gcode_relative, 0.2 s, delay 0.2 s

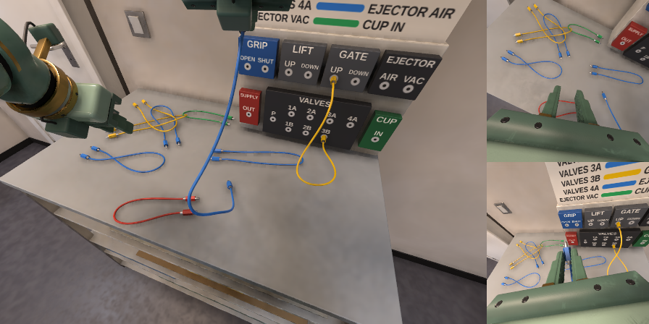R 528 2 1220, 83 -5 -56, -7 -100 0, 14. L 501 241 1055, 58 -6 -81, -10 -100 0, 28. Base. Head 0 46. Camera 184 0 1285, 69 0 -72, 0 -100 0

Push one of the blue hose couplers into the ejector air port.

T1 G91 G1 X-2.2 Y-35.3 Z-35.7 A0.5 B5.2 C-1.5 S0.0
